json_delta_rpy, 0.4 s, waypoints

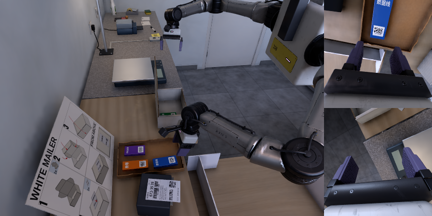R 558 -266 252, 6 42 -91, 99 -14 0, 94. L 541 306 101, 25 4 -97, 18 -98 0, 57. Camera 615 823 741, 0 -76 -65, -100 1 0

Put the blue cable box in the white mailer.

{"left": {"position": {"x": 43.9, "y": 7.7, "z": -51.6}, "rotation": {"roll": 0.1, "pitch": 0.0, "yaw": 0.0}}}
